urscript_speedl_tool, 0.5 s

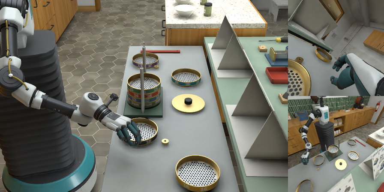R -56 800 943, 45 83 -34, 65 -56 -51, 22, tips 15 28 124, 24 65 125, 7 65 125, -10 41 65, -21 39 59. Base. Camera 878, -1 54 84, 100 2 0

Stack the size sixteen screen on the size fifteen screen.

speedl(in_tool([-0.001, 0.000, 0.002, 0.00, 0.00, 0.00]), a=5)
rq_move(197)
set_thumb([0.000, 0.000, 0.000])
set_index([0.000, 0.000, 0.000])
set_middle([0.000, 0.000, 0.000])
set_ring([0.000, 0.000, 0.000])
set_little([0.000, 0.000, 0.000])
set_base([0.009, -0.200, 0.190])
